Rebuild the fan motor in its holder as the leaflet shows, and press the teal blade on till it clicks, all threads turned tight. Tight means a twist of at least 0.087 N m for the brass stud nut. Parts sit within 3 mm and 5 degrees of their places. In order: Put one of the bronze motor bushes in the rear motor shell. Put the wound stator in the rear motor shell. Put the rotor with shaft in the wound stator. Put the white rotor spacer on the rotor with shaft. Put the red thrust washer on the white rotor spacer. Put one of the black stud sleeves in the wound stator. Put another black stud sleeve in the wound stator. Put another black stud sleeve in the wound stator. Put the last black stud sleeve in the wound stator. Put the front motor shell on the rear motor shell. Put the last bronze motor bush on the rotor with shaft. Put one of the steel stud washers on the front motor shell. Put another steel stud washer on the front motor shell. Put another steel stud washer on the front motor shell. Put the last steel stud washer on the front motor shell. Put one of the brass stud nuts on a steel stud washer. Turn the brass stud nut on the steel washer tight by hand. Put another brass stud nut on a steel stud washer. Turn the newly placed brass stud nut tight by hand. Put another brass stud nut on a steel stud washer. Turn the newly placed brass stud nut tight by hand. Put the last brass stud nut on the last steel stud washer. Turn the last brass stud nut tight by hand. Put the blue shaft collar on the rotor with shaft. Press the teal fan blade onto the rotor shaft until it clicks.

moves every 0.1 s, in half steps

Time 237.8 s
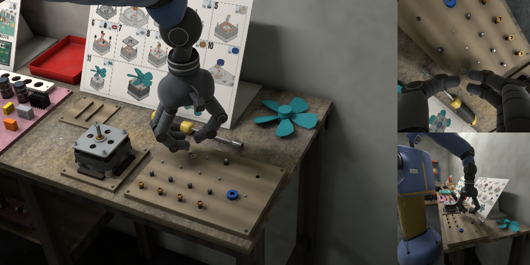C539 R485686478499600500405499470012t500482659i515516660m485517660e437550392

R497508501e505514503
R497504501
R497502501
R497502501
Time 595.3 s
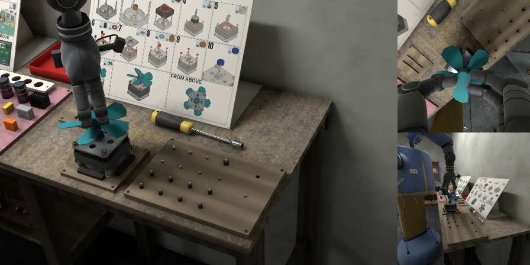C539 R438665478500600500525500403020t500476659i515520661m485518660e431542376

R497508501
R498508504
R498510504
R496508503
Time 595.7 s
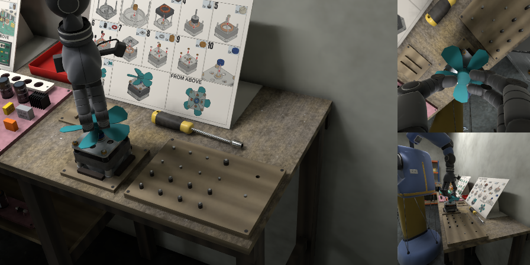C539 R438668478500600500525500403020t500476659i515520661m485518660e432544377

R497508501
R497504501
R497498501t500508496m500495498
Rt500509495i500492497m500494498
hold
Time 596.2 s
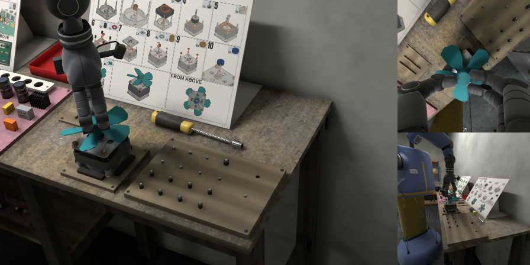C539 R438668478500600500525500403020t500476659i515520660m485518660e432545377

hold
R498498504
hold
Ri500493497
Rt500508496m500495498
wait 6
R497502501t500511494i500491496m500493496
R497506501t500514492i500488495m500490495
R499510502t500515492m500489495
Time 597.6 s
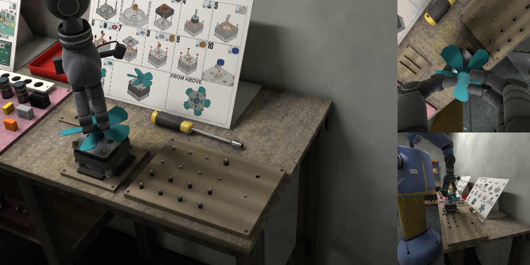C539 R438668478500600500525500403020t500476659i515520660m485518660e432545377

R499512502500498500500t500517490i500486494m500488494
R497516501t500519489i500484493m500486493
R497518501500500500500
R497520501i500483492m500485492
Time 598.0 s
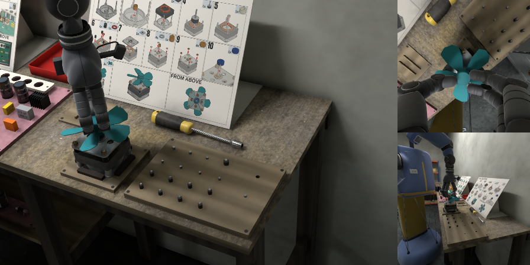C539 R438669478500600500526500403020t500476659i515520660m485518660e433545377

R497520501
hold
hold
R497514501
R497510501
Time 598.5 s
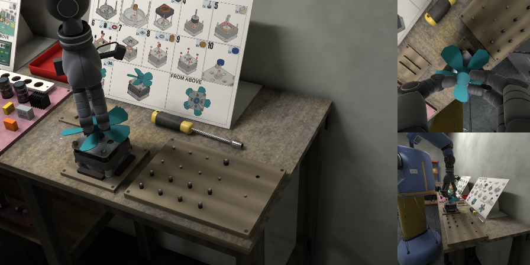C539 R438669478500600500525500403021t500476659i515520660m485518659e433545377

R497504501
R497498501
R496494503
R496492503
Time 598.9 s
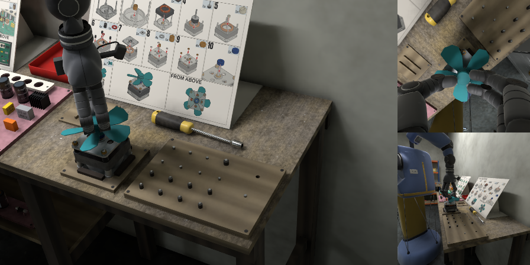C539 R438669478500600500525500403020t500476659i515520660m485518660e432545376

R496492503t500516491i500486493m500488494
R497492501
Rt500517490i500485493m500486493
Rt500519488i500484491m500485491
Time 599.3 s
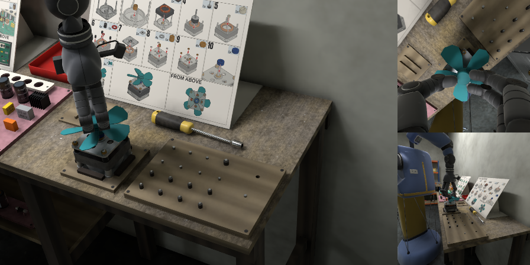C539 R438668478500600500526500403020t500476659i515519661m485518660e432545376

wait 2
R498498504
R498502504t500515492i500487494m500489494
Rt500505497i500496498m500496498
R497498501t500499500i500501500m500501500
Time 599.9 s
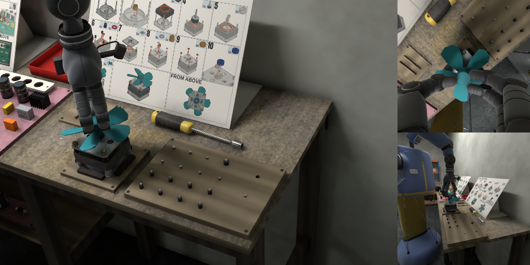C539 R438668478500600500525500403020t500476660i515519661m485518660e432545377

Rt500498500i500502500m500502500
Rt500496500i500504500m500504500
Rt500495500i500505500m500505500
Rt500493500i500509500m500510500
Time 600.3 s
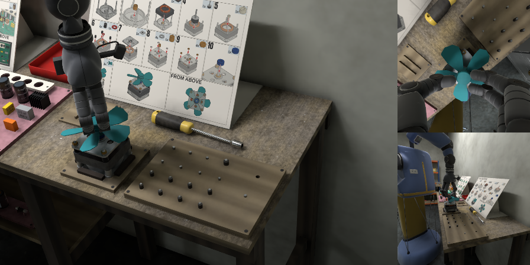C539 R438668478500600500526500403027t500472659i515523661m485521660e432545376

Rt500496500
Rt500498500
hold
Rt500500499
hold
R499496502
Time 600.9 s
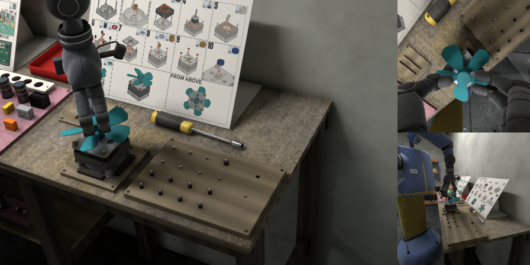C539 R438668478500600500526500403039t500469659i515530661m485529660e432545376

R499480502
R498460504
R496436503
R497420501e473454487
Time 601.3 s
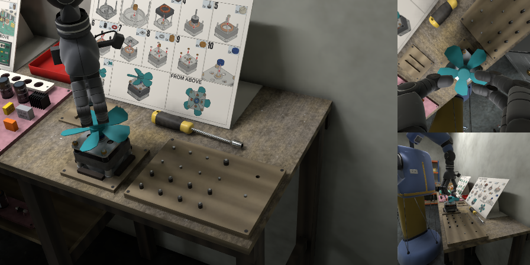C539 R438663478500600500526500403039t500468658i515530661m485529660e430541375

R499420502e472454489
R499430502e474460493
R499446502e473456499
R499460502e469450506
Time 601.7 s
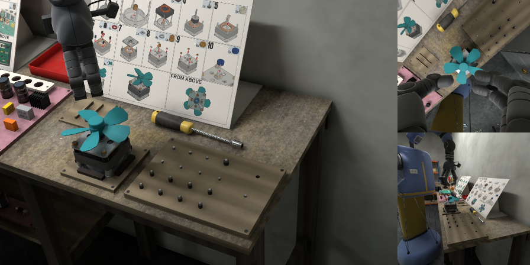C539 R438646478500600500526500403039t500468658i515530661m485529660e423530374

R498478504e479466505
hold
hold
hold
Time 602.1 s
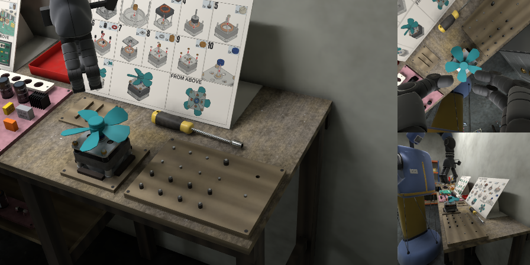C539 R438644478500600500526500403039t500468658i515530661m485529660e421526375

hold
hold
hold
hold
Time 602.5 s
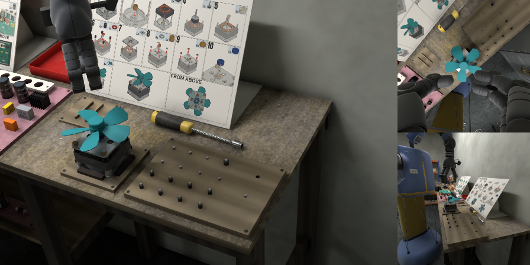C539 R438644478500600500526500403039t500468658i515530661m485529660e421526375

hold
hold
hold
hold
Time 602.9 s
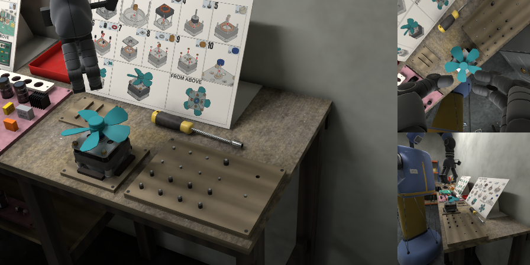C539 R438644478500600500526500403039t500468658i515530661m485529660e421526375

done
